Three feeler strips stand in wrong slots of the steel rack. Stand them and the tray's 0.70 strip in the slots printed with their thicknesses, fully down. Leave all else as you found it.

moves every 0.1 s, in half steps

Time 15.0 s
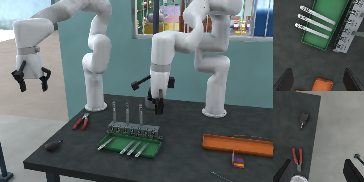C521 R388600527504600495401504512089e448518614 L518612500494600502496498600089e590519576

L500500500500500500460
L496500505500498500460
L491498511499494502460
L480494526496488505460
L470490539493480506460
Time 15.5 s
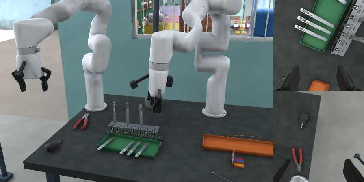C521 R388600527504600495401504512089e448518614 L515611504491600500490500599064e590519577

L457486554492472509460
L453486558491468511462
L451486564491466511500
L450486566491466511500
L451484564491466511500
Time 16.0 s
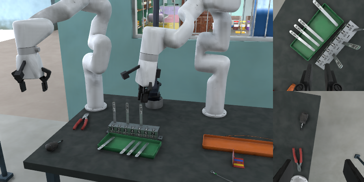C521 R388600527504600495401504512089e448518614 L503607520484598488461505592022e594518588

L449484563491466511500
L449484563491466511500
L451486564491466511500
L450484566489466511500
L450484566489464511500
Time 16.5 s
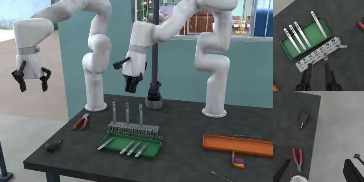C521 R388600527504600495401504512089e448518614 L489603537480594473434507574022e595518594

L448484565491464511500
L449486563491466511500
L452492562491466511500
L455502559491466511500
L464522550491466511500
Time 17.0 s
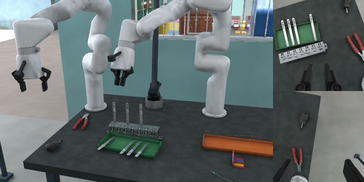C521 R388600527504600495401504512089e448518614 L477602553482590459413505550022e590518591

L471540538492470509500
L481564524492474508500
L489580511494478508500
L498584504495482507500
L502572501496488505500
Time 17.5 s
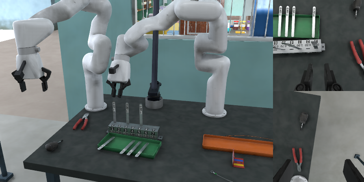C521 R388600527504600495401504512089e448518614 L473619557485586451405501530022e578521577

L501552503497492503500
L503536499499494502500
L501518498
hold
hold
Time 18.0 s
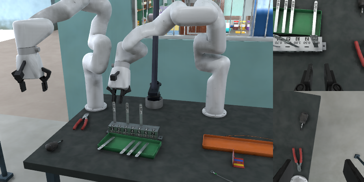C521 R388600527504600495401504512089e448518614 L473626557486585450404500527022e574524573

hold
L501502498
L501510494
L500522485
L500538470
L499548461
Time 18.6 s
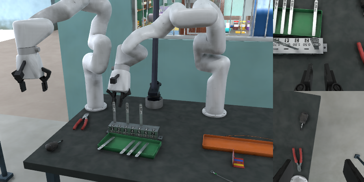C521 R388600527504600495401504512089e448518614 L473630554486585450404500527022e572525570

L497546455
L491538459
L489530460
L490524467
L492516477
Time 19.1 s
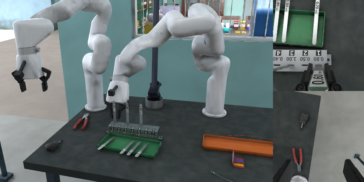C521 R388600527504600495401504512089e448518614 L472640543486586450404500527022e567530563

L496510485
hold
hold
hold
L500500500500500500484
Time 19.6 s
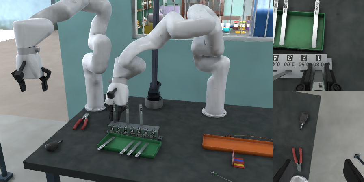C521 R388600527504600495401504512089e448518614 L471641541486585450404500527022e566531562

hold
hold
hold
hold
hold
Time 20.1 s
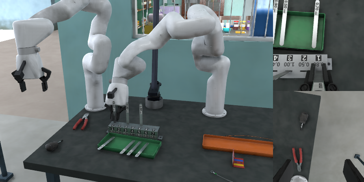C521 R388600527504600495401504512089e448518614 L471641541486585450404500527012e566531562

hold
hold
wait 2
L500490500
L500480500
L500466500
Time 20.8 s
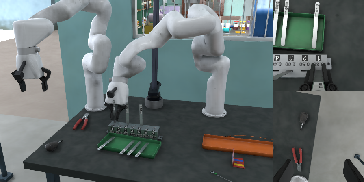C521 R388600527504600495401504512089e448518614 L471639541486585450404500527011e567530563

L502460501
L500448500
L499444502
L501444507500500500500
L504454515
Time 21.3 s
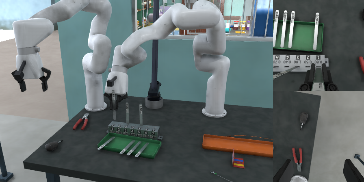C521 R388600527504600495401504512089e448518614 L471626542486585450404500527011e573525568

L513472532
L519484541
L534494536
L549498517
L573500492
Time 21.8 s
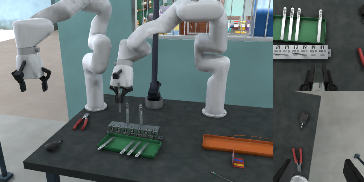C521 R388600527504600495401504512089e448518614 L479622550486585449404500527011e580521578

L587500481
L598502470
L600502469
L600500469
L598500470
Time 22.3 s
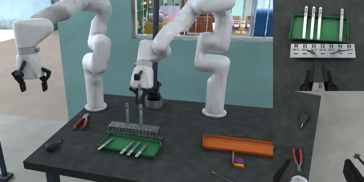C521 R388600527504600495401505512089e448518614 L503622543486585450404500528011e598518601

L584500471
L568500473
L542502463
L520504454
L503504453
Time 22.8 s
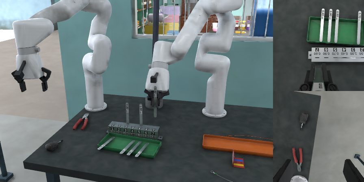C521 R388600527504600495401504512089e448518614 L518622534486585450404500527011e605520608

L493506460
L491508475
L496510489
hold
L500502500
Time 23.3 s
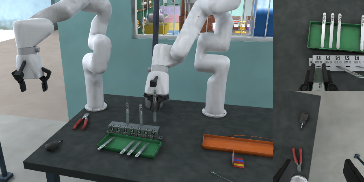C521 R388600527504600495401504512089e448518614 L517624528486585450404500527011e600519603

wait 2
L500500500
L500504500
L500508500
L500510500
L500510500
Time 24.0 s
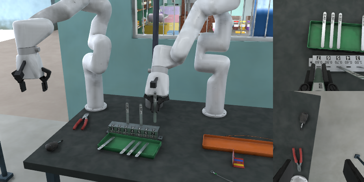C521 R388600527504600495401504512089e448518614 L517626528486585450404500527011e599519603

L500510500
L500510500
L497512501
L498512499
L501510498
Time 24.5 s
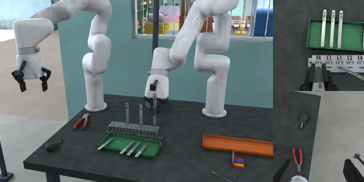C521 R388600527504600495401504512089e448518614 L517629528486585450404500527011e597518601

L500508500503500499500
L500510500
L500508500500500500500
L502508501
L500506500
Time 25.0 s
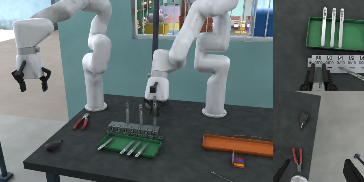C521 R388600527504600495401504512089e448518614 L517631528486586450404500527011e595518599

L500508500
L499508502
L500508500
L501508498
L500508500
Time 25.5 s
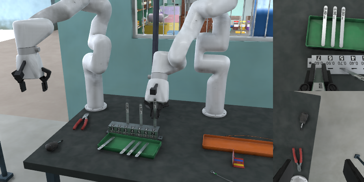C521 R388600527504600495401504512089e448518614 L517633528486586451404500527011e594518597

L499510502
L500512500
L501512498
L500512500
L500512500
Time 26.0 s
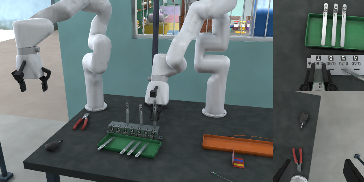C521 R388600527504600495401504512089e448518614 L517636528486586450404500527011e592518593

L500512500
L500510500
L500512500
L500512500
L500510500
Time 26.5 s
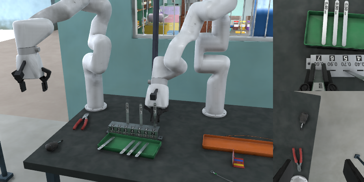C521 R388600527504600495401504512089e448518614 L517639528486586450404500527011e591518589

L500512500
L500512500
L500510500
L500506500
hold
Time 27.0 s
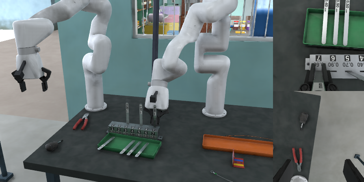C521 R388600527504600495401504512089e448518614 L517641528486586450404500527011e590518585

L500502500
hold
L500500500
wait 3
L500500500500500500510
hold
hold
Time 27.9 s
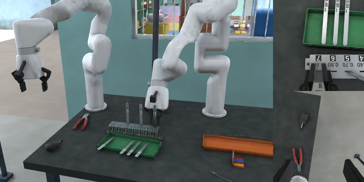C521 R388600527504600495401504512089e448518614 L517641528486586450404500527015e590518585

hold
hold
hold
hold
L503496508
L505492519
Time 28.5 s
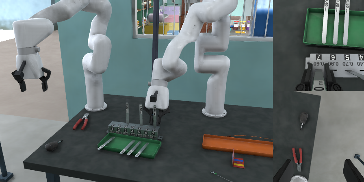C521 R388600527504600495401504512089e448518614 L517641529486586450404500527022e590518586

L508484536
L513476547
L497476547
L478482541
L448490534
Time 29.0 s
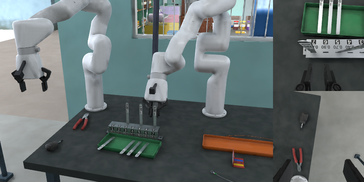C521 R388600527504600495401504512089e448518614 L516636540486586450404500527022e595518601

L422496530498500499500
L410498527497500501500
L413498526
L421500521
L432502512
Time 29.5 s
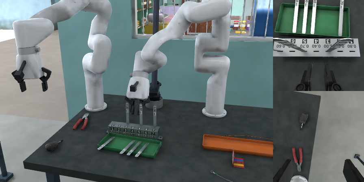C521 R388600527504600495401504512089e448518614 L494636546486585450404500527022e585519580

L451510492497500501500
L466518472
L482524462
L488520462
L493516471
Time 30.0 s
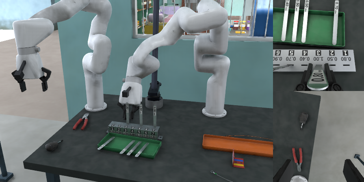C521 R388600527504600495401504512089e448518614 L487640539486585449404500527022e578525565

L496510479
L498506490
hold
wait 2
L500498500500500500485
hold
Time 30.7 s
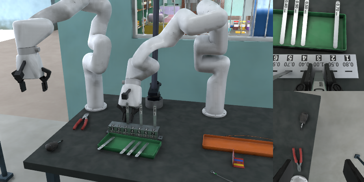C521 R388600527504600495401504512089e448518614 L486641537485585449404500527022e577526563

hold
hold
hold
hold
hold
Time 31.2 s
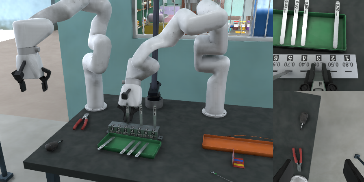C521 R388600527504600495401504512089e448518614 L486641537485585449404500527012e577526563

hold
L500498500
L500490500
L500478500
L500464500
L500454500
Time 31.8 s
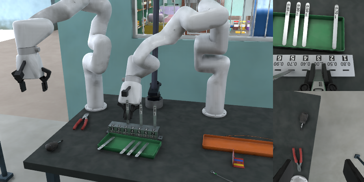C521 R388600527504600495401504512089e448518614 L486637537485584449404499527012e580524566

L500446500
L496446500501500498500
L487446505
L473456508
L451474514
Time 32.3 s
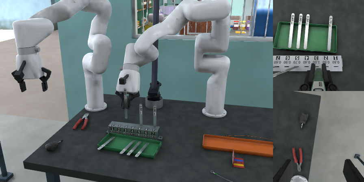C521 R388600527504600495401504512089e448518614 L483623538485585449404500528012e584520575

L438494517
L443502517
L455504513
L475510507
L490510502
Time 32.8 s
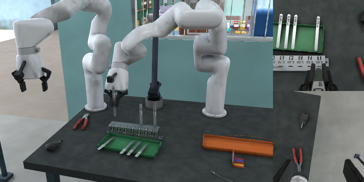C521 R388600527504600495401504512089e448518614 L471624541486585449404501527012e575526565

hold
L500502500
hold
hold
L500502500
L500506500
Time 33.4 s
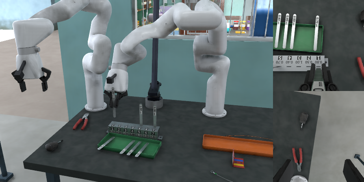C521 R388600527504600495401504512089e448518614 L471625542486585449404500527012e574526565

L500508500
L500510500
L500510500
L500510500
L500510500
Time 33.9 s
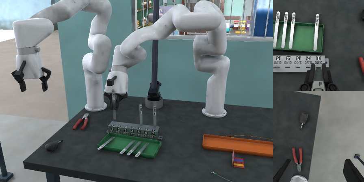C521 R388600527504600495401504512089e448518614 L471627542486585449404500527012e573527564

L500510500
L500510500
L500510500
L500510500
L501510498
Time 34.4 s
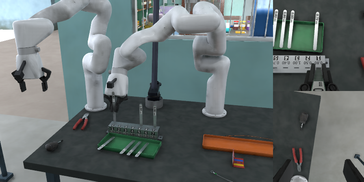C521 R388600527504600495401504512089e448518614 L471630541486585449404500527012e572528563

L500508500
L500506500
L499506502e498504490
L500508500
L500508500
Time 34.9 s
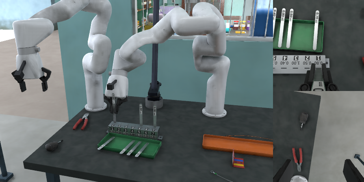C521 R388600527504600495401504512089e448518614 L471632541486585449404500527012e571529561

L500508500
L500508500
L501510498
L501512498
L500512500
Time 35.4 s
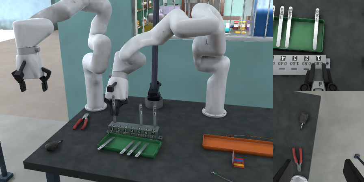C521 R388600527504600495401504512089e448518614 L471635541486585449404500527012e570530560

L500512500
L500510500
L500510500
L500512500
L500512500
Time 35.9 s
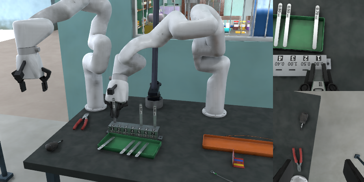C521 R388600527504600495401504512089e448518614 L471638541486585449404500527012e569531559

L500512500
L500510500
L500512500
L499510502
L500512500
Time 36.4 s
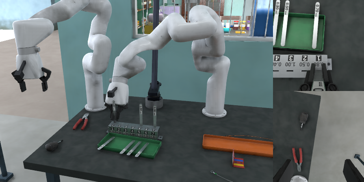C521 R388600527504600495401504512089e448518614 L471641541486585449404500527012e568532558

L500510500
hold
hold
L500502500500500500510
hold
hold
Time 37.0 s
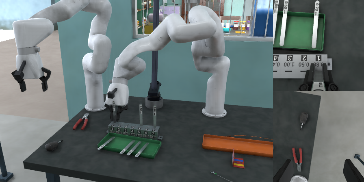C521 R388600527504600495401504512089e448518614 L471642541486585449404500527017e567533557

hold
hold
hold
L500498504
L503492512
L508486527
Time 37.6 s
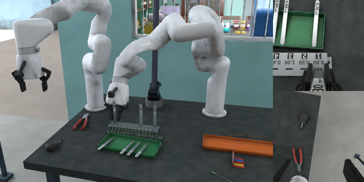C521 R388600527504600495401504512089e448518614 L471641543486585449404500527022e567532558

L512478542
L522474546
L533476534
L551488509
L573496488
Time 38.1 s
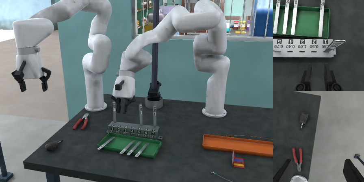C521 R388600527504600495401504512089e448518614 L481636551485585449404500528022e574526566

L586498478503500499500
L592500472
L583502473
L570504473
L551508467
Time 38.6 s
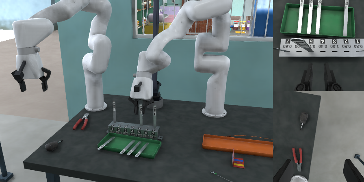C521 R388600527504600495401505512089e448518614 L501636544486585449404500528022e588518585

L525516461
L506520455
L495522456
L491520466
L493512475
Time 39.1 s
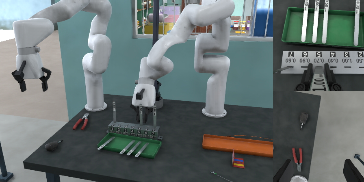C521 R388600527504600495401504512089e448518614 L502641534486585450404500527022e586520576

L495506487
hold
L499502497
hold
hold
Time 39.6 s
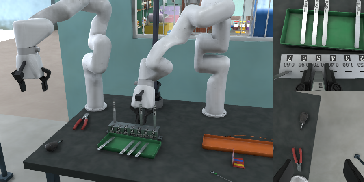C521 R388600527504600495401504512089e448518614 L502642533486585450404500527022e585520573

L500500500500500500485
hold
hold
hold
hold
hold
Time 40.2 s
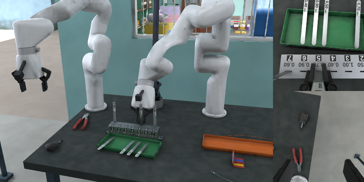C521 R388600527504600495401504512089e448518614 L502642533486585450404500527012e585520573

hold
hold
L500496500
L500488500
L499476502
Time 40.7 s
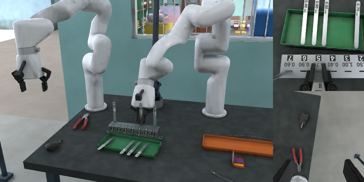C521 R388600527504600495401504512089e448518614 L502641533486585450404500527012e586520574

L500464500
L500454500
L500448500
L496444500
L488446503
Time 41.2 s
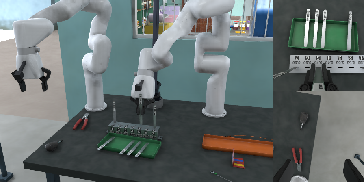C521 R388600527504600495401505512089e448518614 L501628533486585450404500527012e590518590

L473458508
L450476516
L438492517
L441500516
L456504512
